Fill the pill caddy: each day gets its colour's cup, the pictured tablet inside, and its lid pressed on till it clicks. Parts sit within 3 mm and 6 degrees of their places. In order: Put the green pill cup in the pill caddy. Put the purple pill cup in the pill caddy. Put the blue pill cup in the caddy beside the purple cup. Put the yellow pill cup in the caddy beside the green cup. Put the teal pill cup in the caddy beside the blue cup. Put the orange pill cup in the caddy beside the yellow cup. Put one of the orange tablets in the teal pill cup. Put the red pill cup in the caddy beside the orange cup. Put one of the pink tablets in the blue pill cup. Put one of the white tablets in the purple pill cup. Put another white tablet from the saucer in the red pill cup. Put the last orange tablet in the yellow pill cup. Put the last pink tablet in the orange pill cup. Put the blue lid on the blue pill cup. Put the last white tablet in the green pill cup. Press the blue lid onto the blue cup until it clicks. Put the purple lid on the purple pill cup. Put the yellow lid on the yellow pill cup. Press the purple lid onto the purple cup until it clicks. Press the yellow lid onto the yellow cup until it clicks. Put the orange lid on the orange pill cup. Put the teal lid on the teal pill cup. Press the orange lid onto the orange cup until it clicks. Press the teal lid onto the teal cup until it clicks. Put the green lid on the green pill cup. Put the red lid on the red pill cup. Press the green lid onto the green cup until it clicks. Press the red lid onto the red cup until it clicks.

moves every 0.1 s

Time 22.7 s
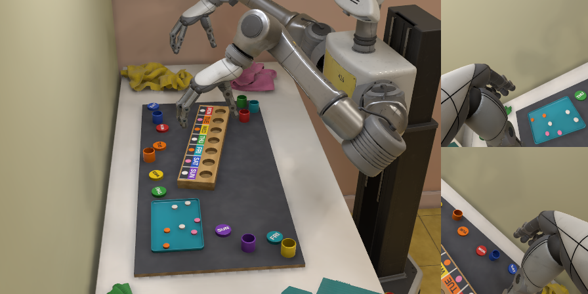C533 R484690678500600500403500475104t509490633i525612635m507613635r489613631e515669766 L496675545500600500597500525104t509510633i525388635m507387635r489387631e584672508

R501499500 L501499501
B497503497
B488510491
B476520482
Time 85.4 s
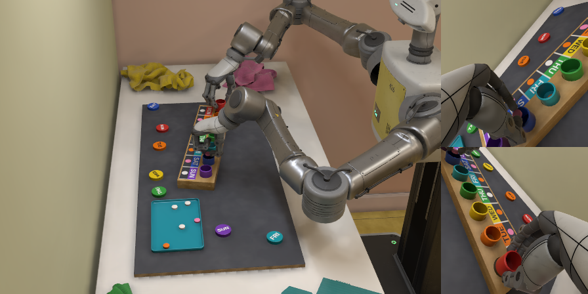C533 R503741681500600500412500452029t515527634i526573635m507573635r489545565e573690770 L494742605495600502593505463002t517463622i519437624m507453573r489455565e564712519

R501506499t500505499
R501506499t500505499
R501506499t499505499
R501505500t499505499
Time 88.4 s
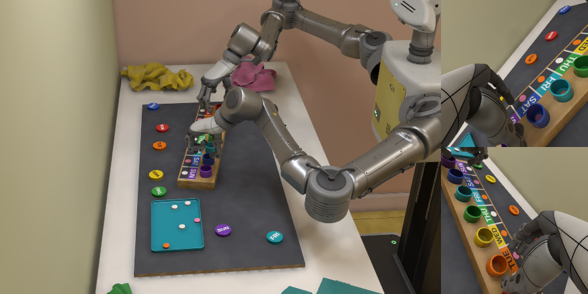C533 R500736666500600500412501453044t514521634i526581636m507581636r489543571e561691758 L491739598495600502593505463021t516475622i517423624m507453580r489456571e566710516

R492497458e472503467 L482499455
R492494459e474502466 L481498456
R492491459e476499465 L481501456500499501500
R492488458 L481506455
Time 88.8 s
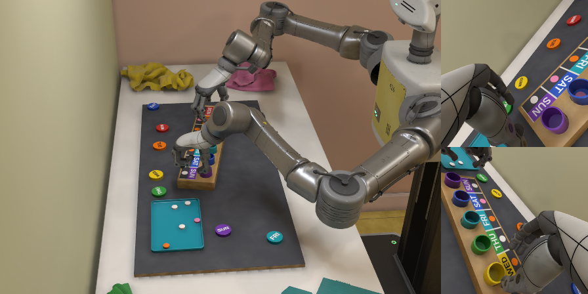C533 R496734648500600501412501453044t514521634i526581636m507581636r489543571e550691744 L482739579495600502593505464021t515475622i517423624m507453580r489457571e572709509

R492486459 L481510456
R493487460 L482513457500499500500
R494489468 L486512466
R496492477 L490509475
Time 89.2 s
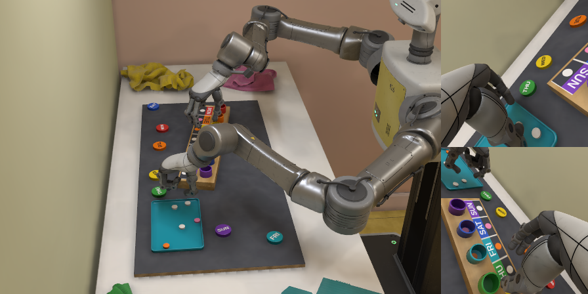C533 R492729632501600501412501453044t514521634i526581636m507581636r489543571e542689729 L474744562496600502593505465021t515475622i517423624m507453580r489457571e575710506

R499495489 L495503488
hold
L501498501
hold
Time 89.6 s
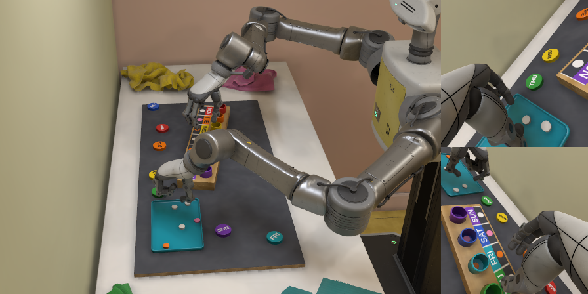C533 R492728629500600501412500453044t514521634i526581636m507581636r489543571e541689726 L473745558495600502594505465021t515475622i517423624m507453580r489457571e576710506

hold
L501499501
R501499502 L501499502
L501498503
hold
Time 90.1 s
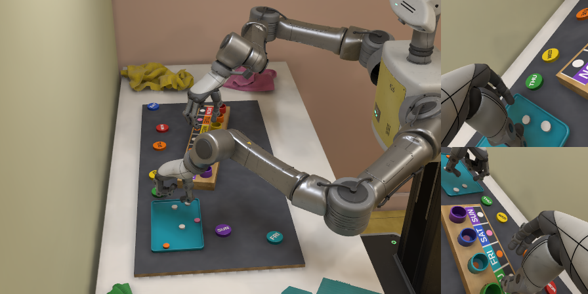C533 R492728629500600500412500453044t514521634i526581636m507581636r489543571e541689726 L473746559495600502594505465021t515475622i517423624m507453580r489457571e576710506

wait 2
Rt500499500i500502500m500499499
Rt499493501i498509501m499489494
Rt497482501i495520501m498476478
Rt496476500i493523500m499469458
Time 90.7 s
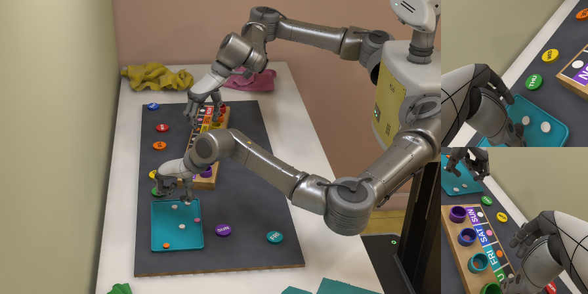C533 R492728629500600500412500453050t512513635i524591637m506567627r489543571e541689726 L472745559495600502594505465021t515475622i517423624m507453580r489457571e575710506

Rt497477498i494518498m501479454
Ri495511497m501492474
Rm501499488
Rm500500496
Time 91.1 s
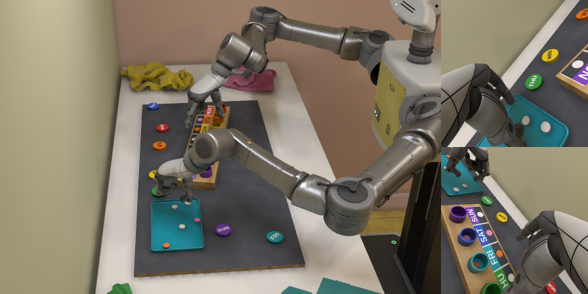C533 R492728629500600500412500453072t509491633i517611634m506547583r489543571e541689726 L472745559495600502594505465021t515475622i517423624m507453580r489457571e575710506

hold
hold
hold
Rt501505500i500492501 L501500501
Rt501508501i500488502
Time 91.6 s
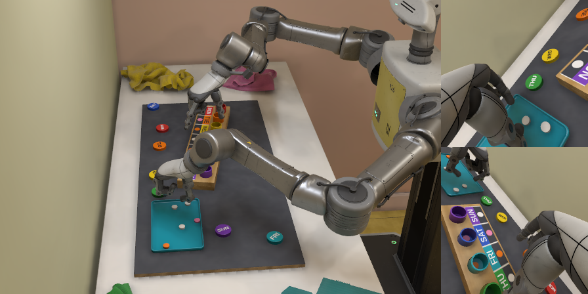C533 R492728629500600500412500453067t509493634i516607635m506547580r489543571e541689726 L472746559495600502594505465021t515475622i517423624m507453580r489457571e575710506

Rt502510501i500487501 L501500501
Rt502510500i500489499
Rt502510499i500490495
Rt502510496i500490492
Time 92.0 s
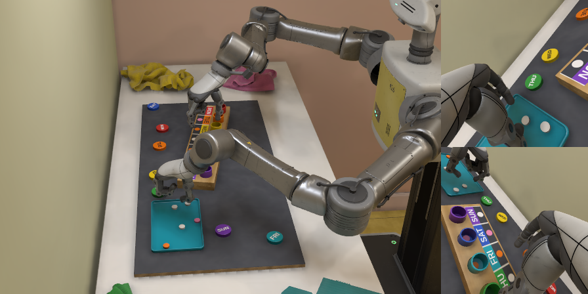C533 R492728629500600500412500453046t511507633i516590632m506547580r489543571e541689726 L472746559495600502594505465021t515475622i517423624m507453580r489457571e575711506

Rt502509493i500491490
Rt502509491i500491493
Rt502509492i500491496
Rt502510495i500496499
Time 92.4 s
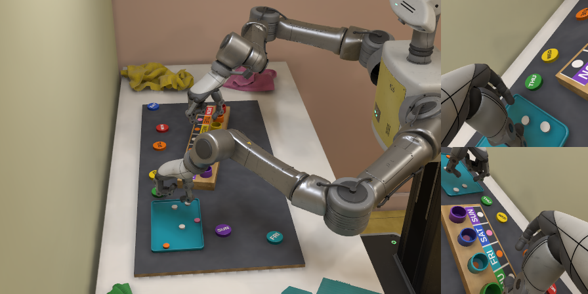C533 R492728629500600500412500453027t514519623i517578624m506547580r489543571e541689726 L472746559495600502594505465021t515475622i517423624m507453580r489457571e575711506

Ri500497500
Rt499497503i500498499m500500499r500500499
Rt499497503i501496499m500500497r500500497
Rt499497499i500499500m501500500r500500501
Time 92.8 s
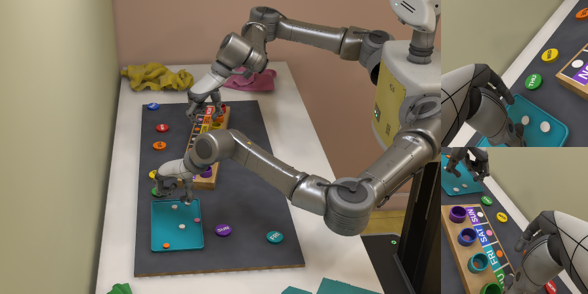C533 R492728629500600500412500453025t514519625i517575623m506547578r489543569e541689726 L472746559495600502594505465021t515475622i517423624m507453580r489457571e575711506

Rt501502497m500500501r500500501
Rt501503498r500500502
Rt501504499
R503500502499499500500t500502500i500498500 L501501501t500498500i500502500
R517507505498497503500i500501500 L501510501t501495500i500505500
R533514509497495505500t500502500i500501500 L501519501
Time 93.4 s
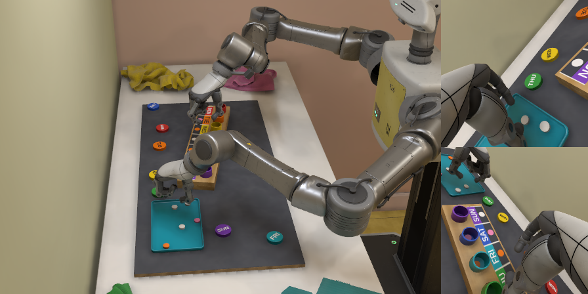C533 R494729629499600499413498451021t515523622i517575623m506547580r489543572e542690729 L472748559495600502594505465018t516473622i517426624m507453580r489457571e576712506

R542518511498494504500e510514526 L501519501t501495500i501505500
R540516510499495501500 L501513501t501495500i501505500
R525510506500497499500 L501507501t501495500i501505500
L501504501t501495500i500505500
